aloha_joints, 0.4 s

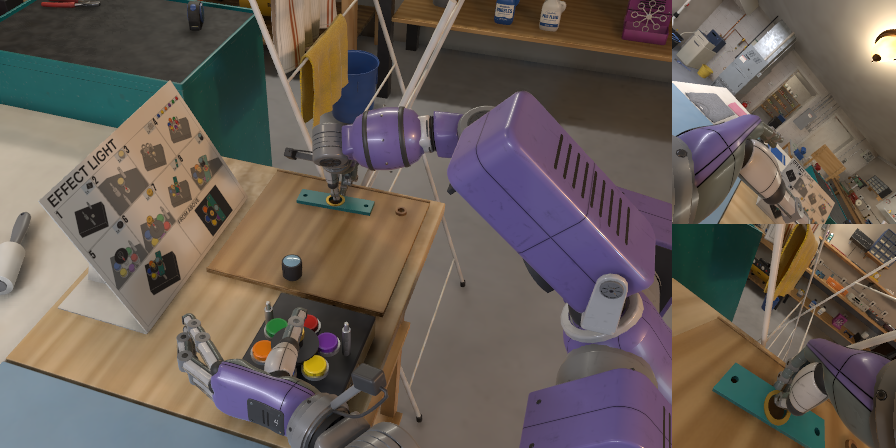R joints 132 45 -114 60 68 -86 105, 627 -463 22, 0 0 -100, 5 -100 0, 1, tips 15 39 124, 24 54 125, 6 54 125, -10 41 63. L joints 80 48 19 126 72 -81 97, 481 253 404, 47 -88 -8, -88 -47 -4, 96, tips 15 12 123, 21 -106 124, 4 -106 125, -13 -107 122. Torso joints 327. Base. Camera 210 722 986, 26 -72 -64, -94 -33 -1
[1.390, 0.830, 0.330, 2.200, 1.258, -1.415, 1.690, 1.00, 0.015, 0.012, 0.123, 0.021, -0.106, 0.124, 0.004, -0.106, 0.125, -0.013, -0.107, 0.122, 2.309, 0.781, -1.988, 1.044, 1.191, -1.501, 1.824, 0.01, 0.015, 0.039, 0.124, 0.024, 0.054, 0.125, 0.006, 0.054, 0.125, -0.010, 0.041, 0.063, 0.327, 0.000, 0.000, 0.000]

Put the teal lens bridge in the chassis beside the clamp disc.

[1.389, 0.831, 0.332, 2.201, 1.259, -1.415, 1.690, 1.00, 0.015, 0.012, 0.123, 0.021, -0.106, 0.124, 0.004, -0.106, 0.125, -0.013, -0.107, 0.122, 2.335, 0.786, -1.982, 1.066, 1.189, -1.533, 1.821, 0.01, 0.017, 0.058, 0.116, 0.022, 0.046, 0.122, 0.005, 0.046, 0.120, -0.010, 0.041, 0.059, 0.327, 0.000, 0.000, 0.000]
